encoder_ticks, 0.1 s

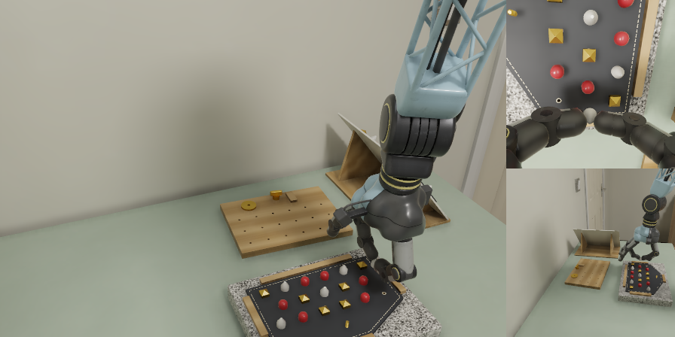R joints 23 40 -3 119 14 14 -25, 598 -251 78, 12 -4 -99, 96 -24 13, 6, tips 0 -16 158, 30 95 176, 0 13 160, -30 99 175. Torso joints 595. Camera 204 274 640, 71 -49 -52, -57 -82 0
2307,2505,2009,3404,2211,2204,1766,6,0,-16,158,30,95,176,0,13,160,-30,99,175,595

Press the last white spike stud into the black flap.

2325,2495,2022,3444,2208,2179,1752,0,0,-8,154,30,95,176,0,2,154,-30,99,175,595
